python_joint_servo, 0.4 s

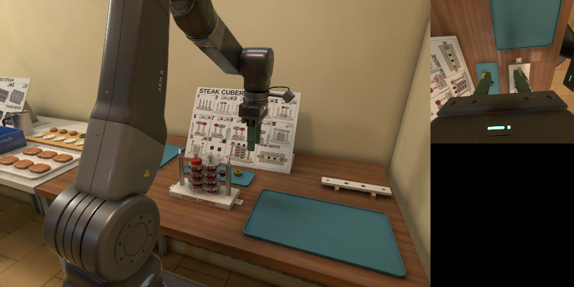R joints 4 30 86 1 64 -95, 529 -93 167, 0 1 -100, -100 -1 0, 50. Torso joints 414. Base. Camera -153 -271 443, 85 37 -37, 40 -92 -1
arm.servo_j([0.063, 0.521, 1.497, 0.009, 1.126, -1.651])
arm.gripper.move(0.050)
torso.move(0.414)
base.move(0.000, 0.000, 0.000)

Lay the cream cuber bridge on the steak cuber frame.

arm.servo_j([0.221, 0.683, 1.327, 0.002, 1.131, -1.805])
